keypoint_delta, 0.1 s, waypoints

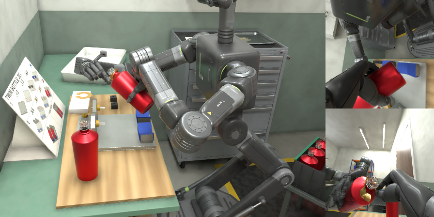R -190 493 1167, 69 38 -62, -11 -79 -61, 0, tips 14 41 125, 16 53 126, 6 44 68, -10 41 61, -21 40 55. L -74 543 1134, -45 88 16, -51 -10 -85, 70, tips 16 0 125, 21 -85 126, 4 -85 126, -12 -86 122, -27 -89 109. Base. Camera 762, 2 46 89, 100 -5 0

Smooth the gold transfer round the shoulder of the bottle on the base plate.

R502502503499498497498498498t501506498i501495498m500500500r500500500l500500500 L501498500507502512492499487t499445490i500530495m500517496r501509499l501503501 B500500500
